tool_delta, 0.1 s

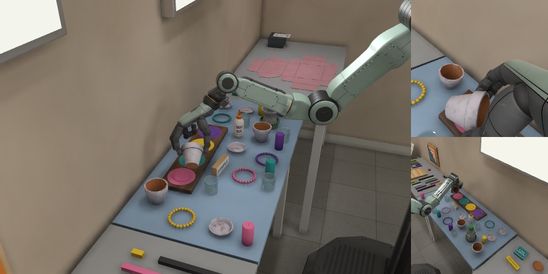R -52 743 1133, 1 95 -30, -100 1 -1, 71, tips 20 11 149, 30 101 150, 8 102 149, -14 51 67. Base. Camera 1699, 0 52 85, 100 1 0

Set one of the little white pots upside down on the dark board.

R475522510500513498485t500511500i499494500m500494499r500500500 B500500500
